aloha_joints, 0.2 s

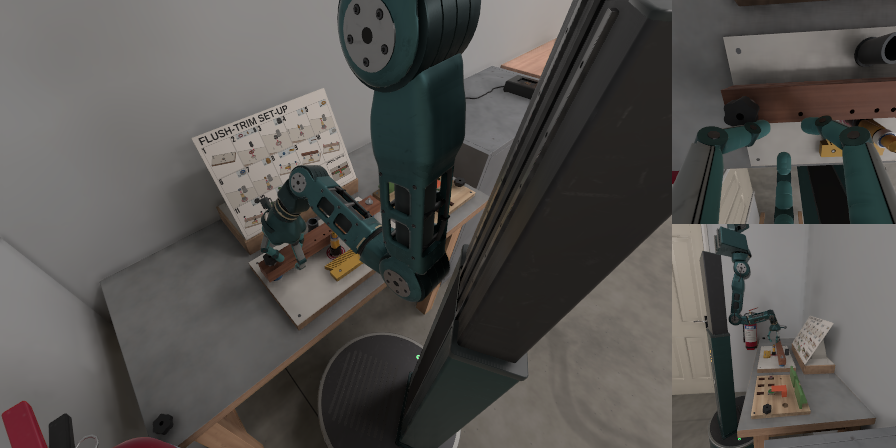R joints 26 -17 122 31 -80 128, 317 -56 92, 0 0 -100, -89 -45 0, 44, tips 0 -27 151, 28 16 152, -28 16 152. Torso joints 828. Base. Camera 17 343 709, 27 -63 -72, -94 -35 -5
[0.457, -0.298, 2.130, 0.546, -1.395, 2.242, 0.30, 0.000, -0.027, 0.151, 0.028, 0.016, 0.152, -0.028, 0.016, 0.152, 0.828, 0.000, 0.000, 0.000]

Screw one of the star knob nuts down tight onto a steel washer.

[0.351, -0.289, 2.119, 0.504, -1.349, 2.327, 0.32, 0.000, -0.032, 0.152, 0.027, 0.015, 0.153, -0.028, 0.016, 0.152, 0.828, 0.000, 0.000, 0.000]
